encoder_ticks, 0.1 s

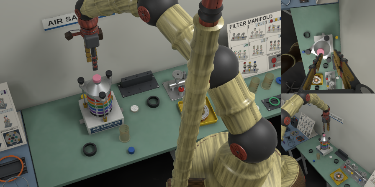R joints -42 45 17 65 0 52 115, 584 491 338, 1 0 -100, 96 29 1, 42. Torso joints 464. Base. Camera -508 321 1500, 62 -1 -78, -2 -100 1
1576,2565,2238,2793,2047,2636,3356,42,464,0,0,2048

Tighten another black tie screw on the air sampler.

1549,2594,2228,2762,2047,2648,3274,42,464,0,0,2048
